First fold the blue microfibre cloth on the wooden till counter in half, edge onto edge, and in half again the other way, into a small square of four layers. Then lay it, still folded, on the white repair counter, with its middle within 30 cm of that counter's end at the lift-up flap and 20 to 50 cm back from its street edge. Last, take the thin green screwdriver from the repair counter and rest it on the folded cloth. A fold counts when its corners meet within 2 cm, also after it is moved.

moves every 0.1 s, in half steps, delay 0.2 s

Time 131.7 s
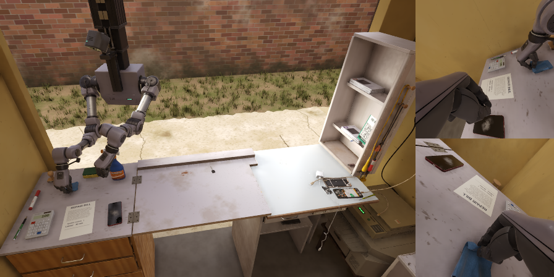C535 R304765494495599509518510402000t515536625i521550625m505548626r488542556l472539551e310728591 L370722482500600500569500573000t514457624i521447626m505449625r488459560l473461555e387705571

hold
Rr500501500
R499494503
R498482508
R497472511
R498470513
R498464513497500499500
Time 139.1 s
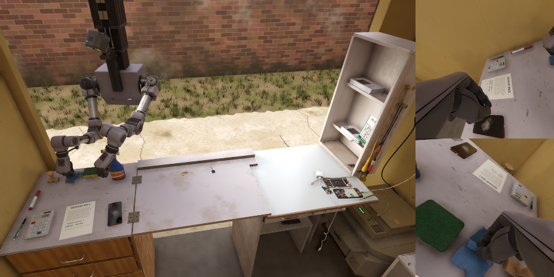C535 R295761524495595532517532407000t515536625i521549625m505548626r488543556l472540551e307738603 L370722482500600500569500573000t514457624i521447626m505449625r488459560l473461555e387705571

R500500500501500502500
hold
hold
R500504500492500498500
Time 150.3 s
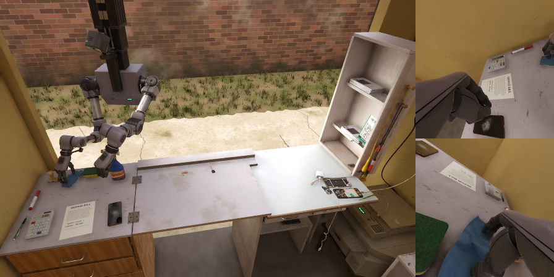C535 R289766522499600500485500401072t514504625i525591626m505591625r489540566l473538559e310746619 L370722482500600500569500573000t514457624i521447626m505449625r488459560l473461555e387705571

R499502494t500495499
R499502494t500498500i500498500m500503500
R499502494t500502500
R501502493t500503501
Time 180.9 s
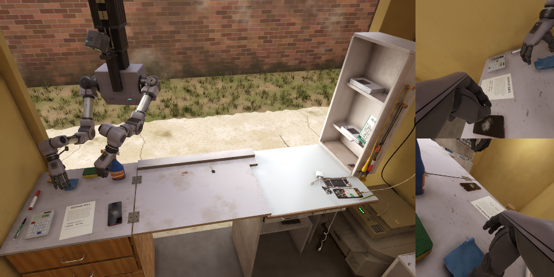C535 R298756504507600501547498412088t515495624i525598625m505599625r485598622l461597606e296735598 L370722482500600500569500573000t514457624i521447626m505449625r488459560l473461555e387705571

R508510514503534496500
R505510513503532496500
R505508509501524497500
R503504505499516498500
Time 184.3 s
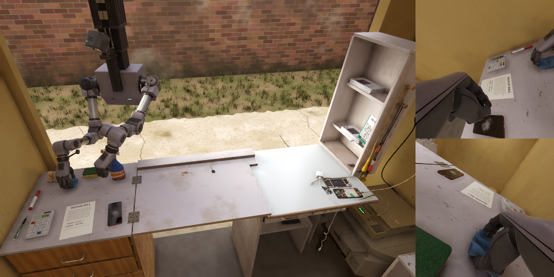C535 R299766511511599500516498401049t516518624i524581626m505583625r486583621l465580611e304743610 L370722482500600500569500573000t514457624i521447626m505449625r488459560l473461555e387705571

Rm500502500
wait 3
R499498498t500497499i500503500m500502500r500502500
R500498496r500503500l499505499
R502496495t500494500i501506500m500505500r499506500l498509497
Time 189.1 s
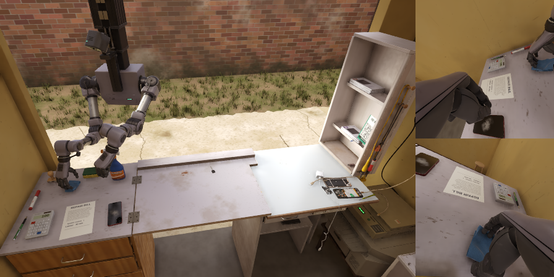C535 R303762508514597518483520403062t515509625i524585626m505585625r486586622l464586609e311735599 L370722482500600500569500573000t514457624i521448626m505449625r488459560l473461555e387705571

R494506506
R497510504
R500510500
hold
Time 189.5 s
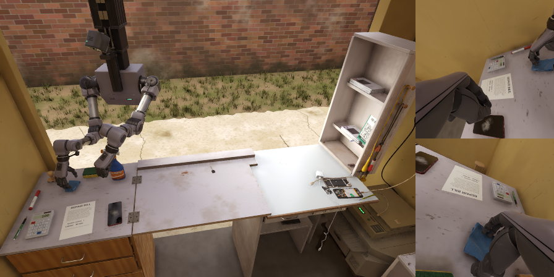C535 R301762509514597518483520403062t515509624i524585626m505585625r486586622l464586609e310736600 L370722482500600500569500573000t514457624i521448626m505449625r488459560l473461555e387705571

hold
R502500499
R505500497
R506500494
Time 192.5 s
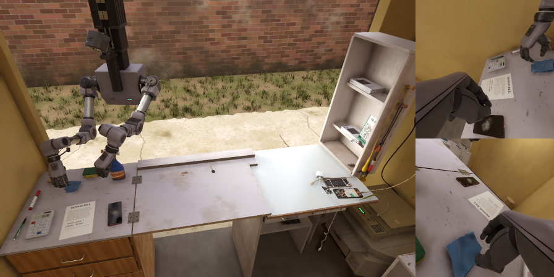C535 R299755500500600505550504414030t515524624i522569626m505570625r487570622l467570610e299731592 L370722482500600500569500573000t514457624i521447626m505449625r488459560l473461555e387705571

R495494491493474499500
R495496496496482500500
hold
hold
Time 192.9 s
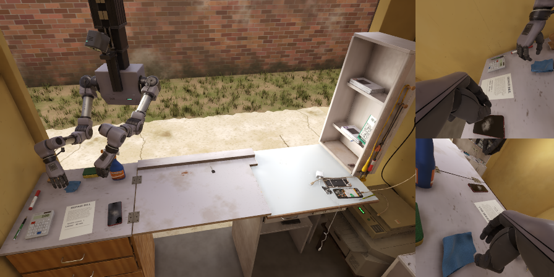C535 R297753498498600499569501427030t515524624i522569626m505570625r487570622l467570610e294728589 L370722482500600500569500573000t514457624i521447626m505449625r488459560l473461555e387705571

R502500499
hold
hold
Rt500496501i501505501m500496498r500499499
Rt499485502i501516502m500483487r501487493l501495499
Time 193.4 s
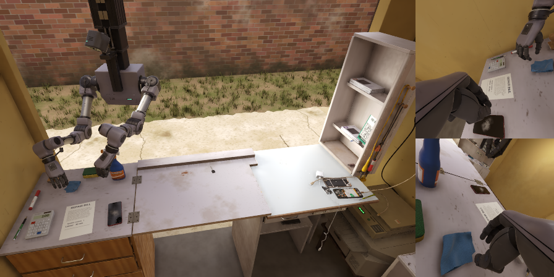C535 R297753497498600498572500430030t515524624i522569626m505570625r487570622l467570610e294727588 L370722482500600500569500573000t514457624i521447626m505449625r488459560l473461555e387705571

Rt500473501i503528501m500474467r502474476l505476488
Rt500471498i503528498m500481461r502472456l506467469
Rt501478497i502518497m500492469r501484458l504476458
Ri501508497m500499481r500496473l501491467
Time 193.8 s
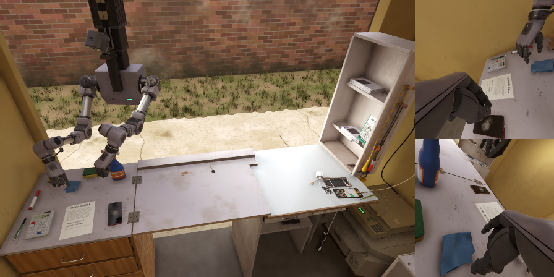C535 R297753497498600498571500430050t515504627i525592628m505547601r489548605l470553603e294727588 L370722482500600500569500573000t514457624i521447626m505449625r488459560l473461555e387705571

Rr500501488l500500483
Ri500502499r500501494l500499494
Rt500501500i500495501l500501496
R500502500t500504501i499491501
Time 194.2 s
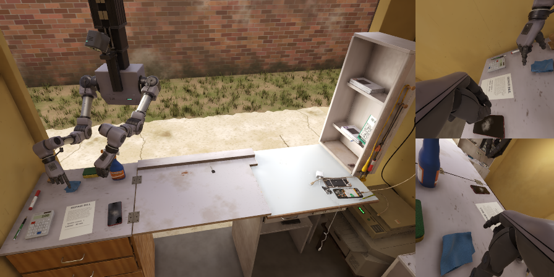C535 R297753497498600498571500430070t515488623i526604624m505544575r489539568l473537563e294727588 L370722482500600500569500573000t514457624i521447626m505449625r488459560l473461555e387705571

R500504500500502500500t500508501i499489501
R498506501500504500500t499510501i499489500
R500506500500504500500t499511500i499490500
R500506500500504500500t500510500i499489500
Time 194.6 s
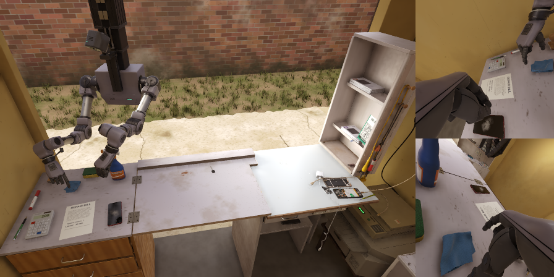C535 R297753497498600498571500429059t516494624i525594626m505544575r489540566l473538560e294727588 L370722482500600500569500573000t514457624i521447626m505449625r488459560l473461555e387705571

R500506500500504500500t500511500i499490500
R499506503500504500500t500511500i499489500
R499506503500504500500t500511500i499489500
R500506500502504499500t500510500i499489500
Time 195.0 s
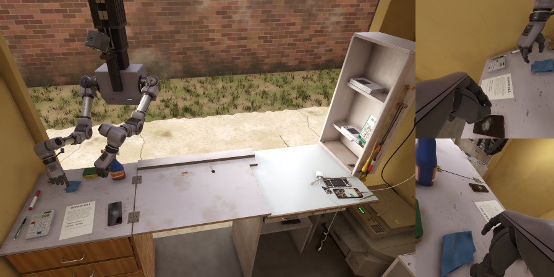C535 R297754497498600498569500427039t515507624i524580626m505544575r489540566l473538560e294728589 L370722482500600500569500573000t514457624i521447626m505449625r488459560l473461555e387705571

R500506500502504499500t500509500i499489500
R500504500500504500500t500508500i500495500
R500506500500504500500t500509500i500495500
R500506500499504498500t500510500i500497500
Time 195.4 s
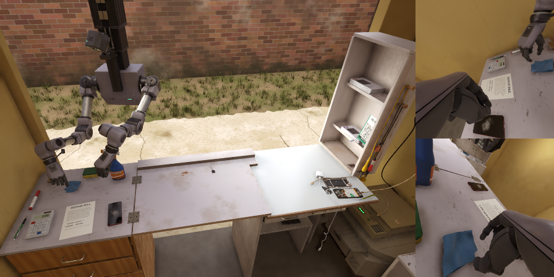C535 R297756498498600499567501425020t515520624i522567626m505544575r489540566l473538560e294728590 L370722482500600500569500573000t514457624i521447626m505449625r488459560l473461555e387705571

R500506500499504498500t500502499i499494499m500500499l500500499
R498506501500504500500t500499500i500499500
R500504500500504500500t500501500
R500504500500504500500t500504499i500497499
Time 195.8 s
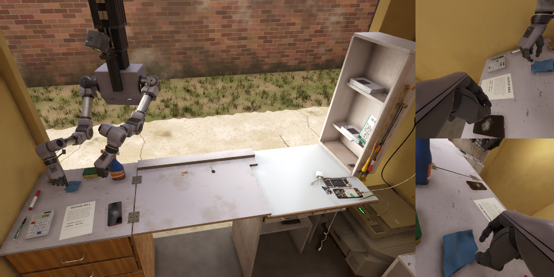C535 R297757498499600499564500424010t515527624i522561625m505544574r489540566l473538559e295729591 L370722482500600500569500573000t514457624i521447626m505449625r488459560l473461555e387705571

R500506500500504500500t501511498i499490497m500500498r500500498l500500498
R499506503502504499500t500502500i500501500m500500501r500501500l500500501
R499506503502504499500t500502500i500499500m500500501r500501500l500500501
R500506500500504500500t500497501i501506502r500500501
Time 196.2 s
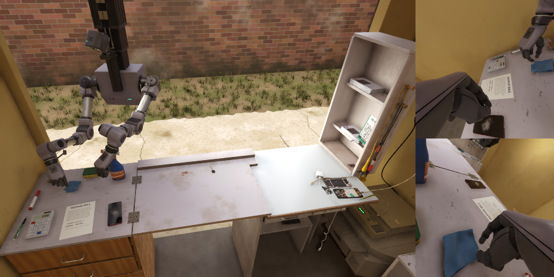C535 R297758498499600499562500421001t516534623i521556624m505544573r489540565l473538558e295730591 L370722482500600500569500573000t514457624i521447626m505449625r488459560l473461555e387705571

R500506500500504500500t500498501
R500506500500504500500
R500504500500506500500
R500504500
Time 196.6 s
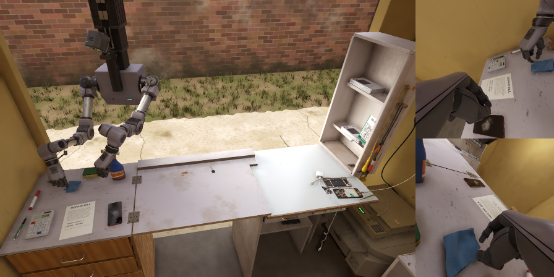C535 R297759498499600500560500420007t515531624i522562626m505544574r489540566l473538559e295731592 L370722482500600500569500573000t514457624i521447626m505449625r488459560l473461555e387705571

R500506500500504500500
R498506501500504500500
R500506500500504500500
R500506500502504499500
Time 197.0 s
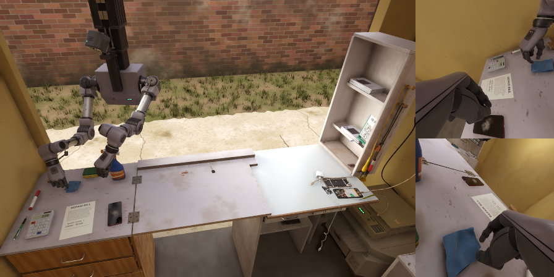C535 R297760498499600500557500418007t515530625i522562626m505544574r489540566l473538559e296731593 L370722482500600500569500573000t514457624i521447626m505449625r488459560l473461555e387705571

R500506500502504499500
hold
hold
hold
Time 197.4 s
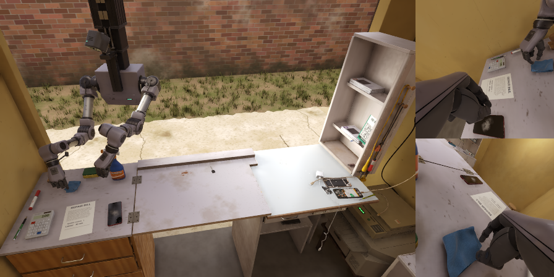C535 R297761498500600500555500416007t515530625i522562626m505544574r489540566l473538559e296732593 L370722482500600500569500573000t514457624i521447626m505449625r488459560l473461555e387705571

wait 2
R500502500500508500500
R500504500500516500500
R498506501501524502500
R497508499503528501500
R496508497503524501500
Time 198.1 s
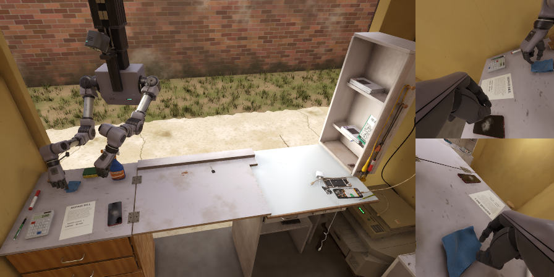C535 R297762498500600500550500414007t515530625i522562626m505544574r489540566l473538559e297732594 L370722482500600500569500573000t514457624i521447626m505449625r488459560l473461555e387705571

R497510499501518502500
R500510500
R501512502
R500512500
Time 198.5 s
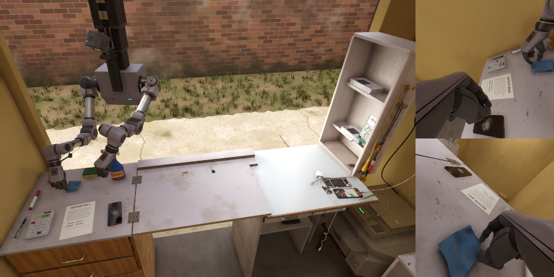C535 R296764498499600502534502406007t515530625i522562626m505544574r489540566l473538559e300734596 L370722482500600500569500573000t514457624i521447626m505449625r488459560l473461555e387705571

R499510498
hold
R500502500
hold
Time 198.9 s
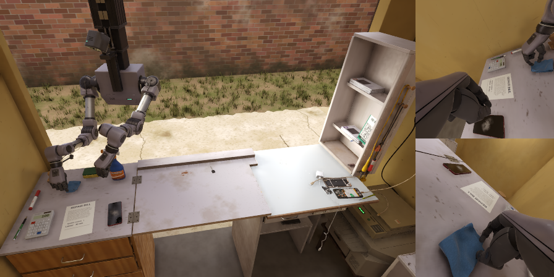C535 R296766498499600502534502406007t515530625i522562626m505544574r489540566l473538559e300734596 L370722482500600500569500573000t514457624i521447626m505449625r488459560l473461555e387705571

hold
Rt500502500i500498500
Rt500506498i499495498m500500499
R500504500t500512497i499489497m500500497r500500497l500500497
Rt501513496i499488496
Rt501512496i499490496m500500497r500500497
R499500503t501510497i499491496m500500497r500500497l500500498
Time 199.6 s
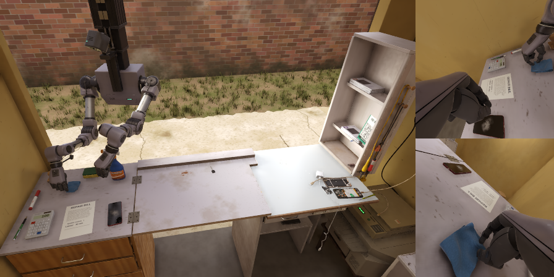C535 R296766498499600502534502406000t515538623i521555624m505544572r489540564l473538558e300734596 L370722482500600500569500573000t514457624i521447626m505449625r488459560l473461555e387705571

R498500505t501510497m500500497l500500498
R498500505m500500497r500500497l500500498
R498500505t502510496i499490496m500500497r500500497l500500498
R498500505m500500497l500501498
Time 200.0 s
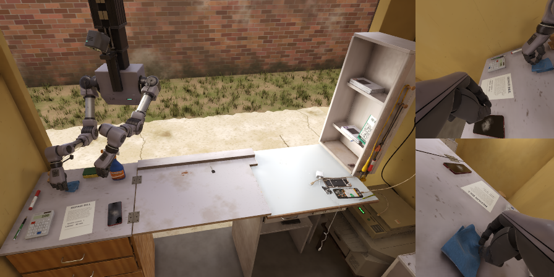C535 R296766499499600502534502406000t515541622i521553623m505544569r489540561l473538555e300734597 L370722482500600500569500573000t514457624i521447626m505449625r488459560l473461555e387705571

R498502505m500500497r500501497l500501498
Rt502511496m500500497l500501498 Li500504499
hold
R500500500i499489495m500501498r500501499l500501499
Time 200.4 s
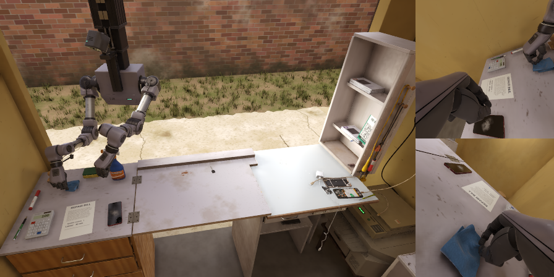C535 R296766499499600502534502406000t515541622i521553623m505544566r488541558l473539553e300735597 L370722482500600500569500573000t514457624i521447626m505449625r488459560l473461555e387705571

Rl500501499 Li500503499
Rr500502499
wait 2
R500498500
R500494500
R500492500t501507498i499493498m500500503r500499502l500500502
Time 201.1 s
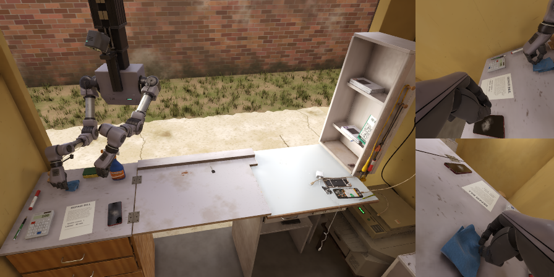C535 R295766499499600502534502406000t515541622i521553623m505545563r488543555l472540551e300735597 L370722482500600500569500573000t514457624i521448626m505449625r488459560l473461555e387705571

R500492500t501500501i500500501m500499506r500499505l501498505
Rt500495502i500505502m500497509r500497507l501498506
R500496500t501494502i501506502m500499508r500499506l500499505
Rm500500506r500499505l500500504
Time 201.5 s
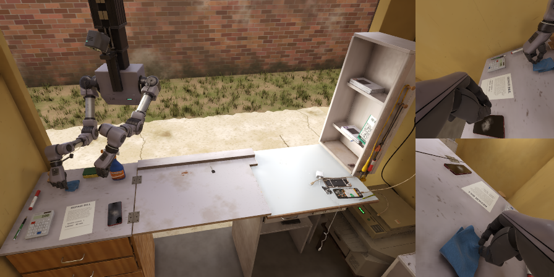C535 R295765499499600502534502406000t515540623i521553624m505544567r488542559l473538554e300735597 L370722482500600500569500573000t514457624i521448626m505449625r488459560l473461555e387705571

R500496500t500498500i500502500r500499504
R500486500
R500472500
R500464500
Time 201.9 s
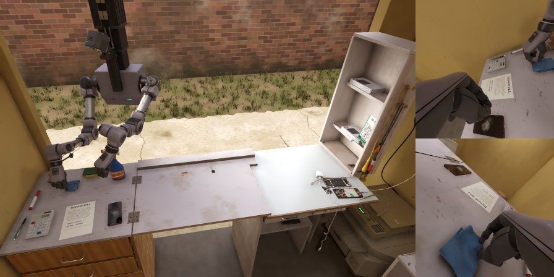C535 R295764500499600502534502406001t515535625i521559626m505543574r489540565l473538559e300735597 L370722482500600500569500573000t514457624i521448626m505449625r488459560l473461555e387705571

R500464500
R500464500
R500466500
R500478500
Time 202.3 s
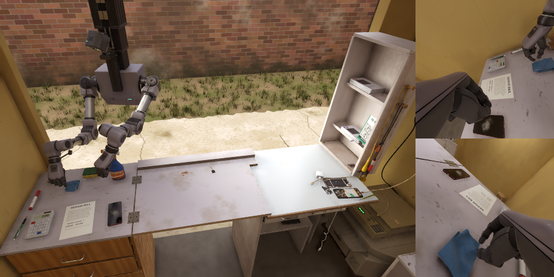C535 R295757500499600502534502406001t515535624i521559625m505543574r489540566l473538559e300733595 L370722482500600500569500573000t514457624i521448626m505449625r488459560l473461555e387705571

hold
hold
Li500502499
hold
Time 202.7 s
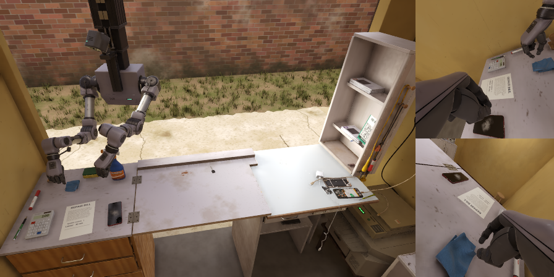C535 R295753500499600502534502406001t515535624i521559625m505543574r489540566l473538559e300732594 L370722482500600500569500573000t514457624i521448626m505449625r488459560l473461555e387705571

Rt500495501i501507502m500500504
Rt499481503i502522504m500503520
Rt500469502i503529502m500524541
Rt500460498i503535497m500555544
Ri502525496m500552529
Rt500483496m500537509
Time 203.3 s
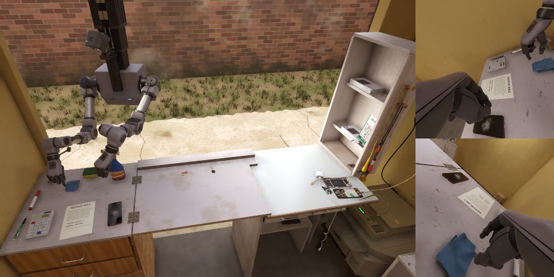C535 R295753500499600502534502406042t515512627i524583629m505554608r489540566l473538559e300732594 L370722482500600500569500573000t514457624i521447626m505449625r488459560l473461555e387705571

Ri501507498m500517500
hold
hold
Li500503499
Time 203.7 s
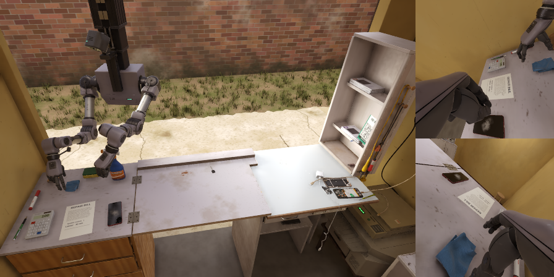C535 R295753500499600502534502406096t515489623i526605625m505604626r489540566l473538559e300732594 L370722482500600500569500573000t514457624i521447626m505449625r488459560l473461555e387705571

Rm500501500
Rt500509502i500497501m500497500
R500502504500502500500t500512502i499494501m500493500
R502504508499504498500t500514501i499491501m500490500
R504506511499506498500t500512500i499490500m500489500
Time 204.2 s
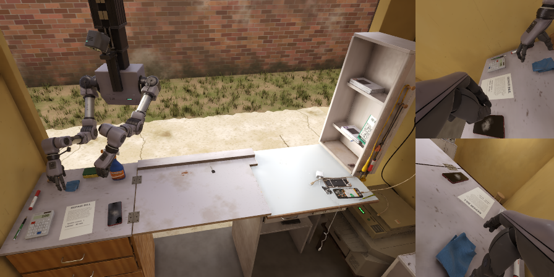C535 R295753500499600502534502406096t515492624i526604625m505604625r489540566l473538559e300732594 L370722482500600500569500573000t514457624i521447626m505449625r488459560l473461555e387705571

R503504510t500510500i499490500m500489500
R503504510498504501500t500510500i499490500m500489500
R502502508497504499500t500510500i499490500m500489500
R501504511497504499500t500511500i499489500m500489500
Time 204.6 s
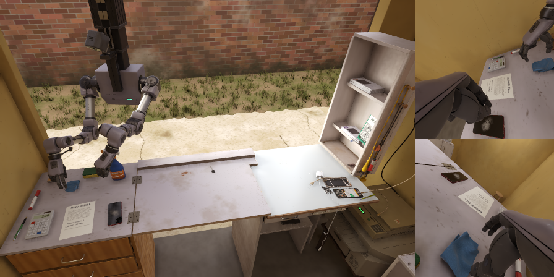C535 R296754502500600501531501405065t515509625i524589626m505589625r489540566l473538559e302735597 L370722482500600500569500573000t514457624i521447626m505449625r488459560l473461555e387705571

R501504511498504501500t500511500i499489500m500489500
R503504510498504501500t500509500i499489500m500489500
R505504509499504498500t500509500i499489500m500489500
R503506510499504498500t500502500i499494500m500495500
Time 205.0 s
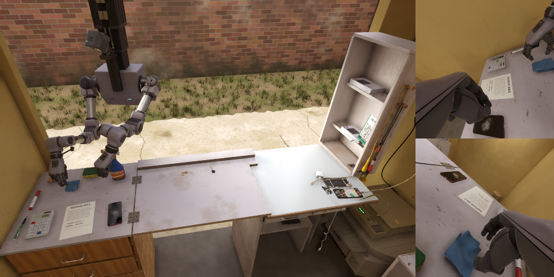C535 R296755504499600499528499404041t515521625i523577626m505576625r489540566l473538559e303736599 L370722482500600500569500573000t514457624i521447626m505449625r488459560l473461555e387705571

R500504509t500503500i499494500m500495500
R500504509498504501500t500502499i500497499m500498499
R501504511498504501500t501508498i500495499m500496499r500501498l500500499
R504504511499504498500t500502500i500498500m500498500r500501500l500499500
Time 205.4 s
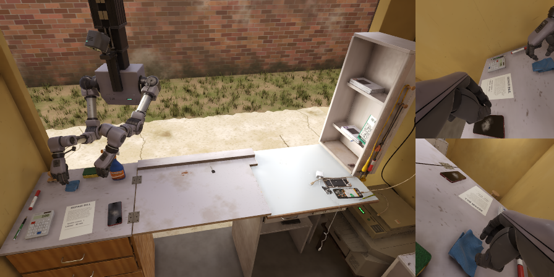C535 R297756505500600498526498403027t515526625i522568626m505568625r489540566l473538559e304738601 L370722482500600500569500573000t514457624i521447626m505449625r488459560l473461555e387705571

R503504510499504498500t500503500i500498500m500498500
R502504508498504501500t500497501i500501501m500500501r500500501l500500501
R503504510498504501500t500498500i500501500
R503504510499504498500
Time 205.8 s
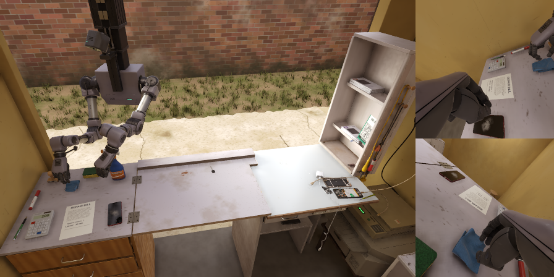C535 R297757508501600497523497403020t515530624i522565625m505565625r489541566l473537559e305739604 L370722482500600500569500573000t514457624i521447626m505449625r488459560l473461555e387705571

R502504508499504498500
R500504509498504501500
R503504510498504501500
R503504510497504499500
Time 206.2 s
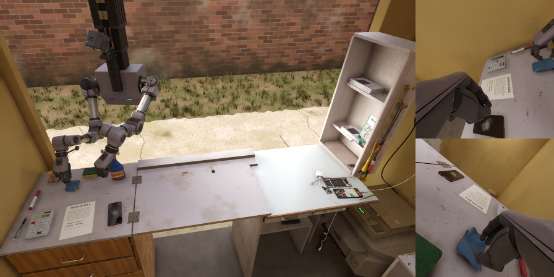C535 R298757510501600496520496402023t515528624i522566625m505566626r489541566l473538560e307741607 L370722482500600500569500573000t514457624i521447626m505449625r488459560l473461555e387705571

R503504510499504498500
R501504511500504500500
R503504510498504501500
R503504510497504499500
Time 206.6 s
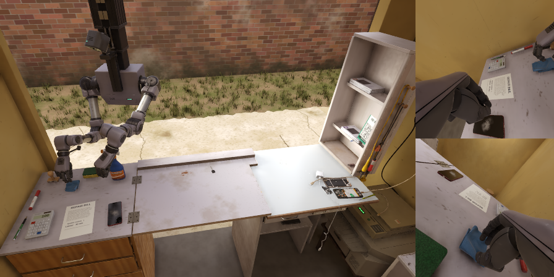C535 R299758511501600495517495402023t515528624i522566625m505566626r489541566l473538560e308742609 L370722482500600500569500573000t514457624i521447626m505449625r488459560l473461555e387705571

R503504510499504498500
R500504509500504500500
R501504506498504501500
R502502503
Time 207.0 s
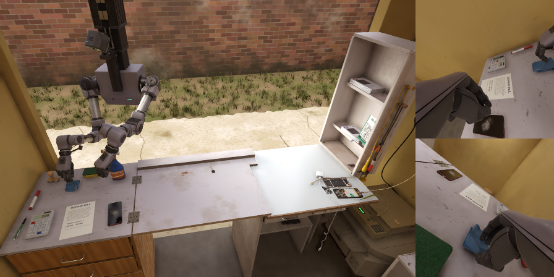C535 R299759514501600494514494401023t515528624i522566625m505566626r489541566l473538560e311743612 L370722482500600500569500573000t514457624i521447626m505449625r488459560l473461555e387705571

hold
hold
hold
hold
R498510501500500496500
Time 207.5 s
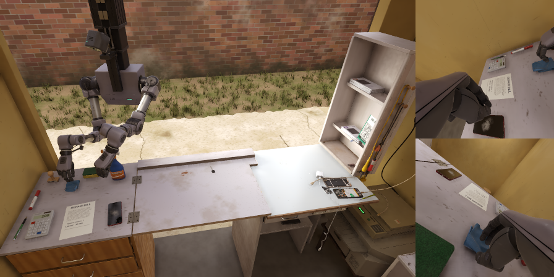C535 R299759514501600493513493401023t515528624i522566625m505566626r489541566l473538560e311743613 L370722482500600500569500573000t514457624i521447626m505449625r488459560l473461555e387705571

R499520503502500492500
R497524504502500492500
R498520501
R498516501499500498500
R500512500
